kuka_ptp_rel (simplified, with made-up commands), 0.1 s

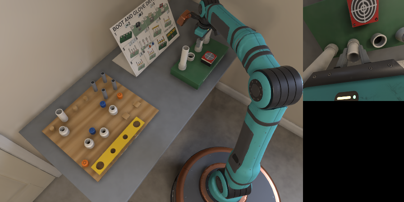R joints 27 13 95 0 73 -42, 699 -320 103, 0 0 -100, -27 96 0, 32. Base. Camera 156 432 989, 40 -30 -87, -60 -80 0

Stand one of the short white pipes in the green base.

GRIP(49.1)
